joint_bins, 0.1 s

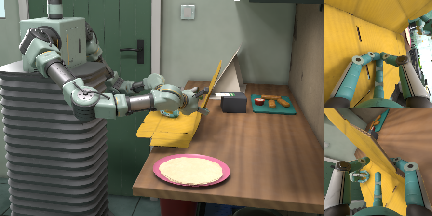R joints 56 35 -53 73 -78 55 -84, 656 -101 123, 36 87 -32, -1 -34 -94, 44, tips 0 -30 147, 24 18 146, -26 15 147. L joints 18 31 -24 109 -134 61 -44, 524 92 14, 51 -72 -46, 26 -38 89, 0, tips 0 12 147, 6 1 144, -6 1 145. Torso joints 345. Base. Camera 808 -1656 558, -18 94 -28, 98 20 2

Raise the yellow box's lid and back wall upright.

123 132 130 137 127 125 114 72 128 128 128 128 127 128 128 128 128 128 128 128 128 128 128 128 0 128 128 128 128 128 128 128 127 128 128 128 128 128
